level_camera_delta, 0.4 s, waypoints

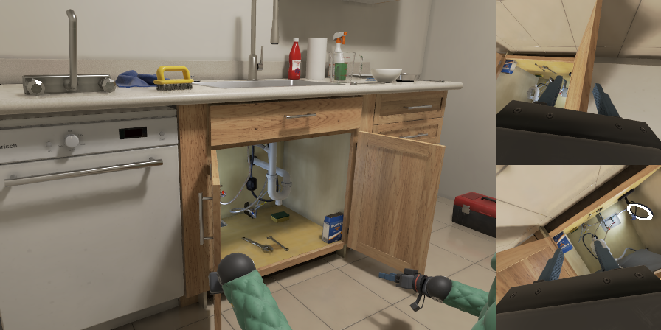R 557 809 1248, -57 26 78, -81 -33 -48, 58. L -48 602 863, -13 68 72, -98 1 -19, 58. Base. Camera 906, 0 28 96, 100 -1 0

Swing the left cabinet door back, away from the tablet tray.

R500500500499500499500 L474492492506510502499 B499500500
